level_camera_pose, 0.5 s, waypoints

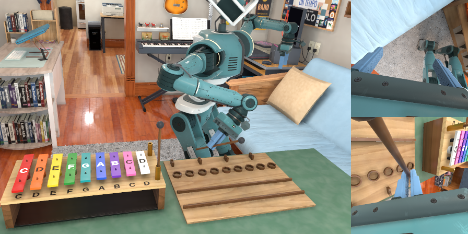R 170 553 988, -58 77 -27, -67 -64 -37, 7. L 658 410 1749, 0 100 0, -51 0 -86, 110. Base. Camera 704, 3 41 91, 100 -6 0
R542638497442577473433436463007 L664603687500600500449500414110 B500500500

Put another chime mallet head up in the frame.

R522627490441574468420444520000 L664602687
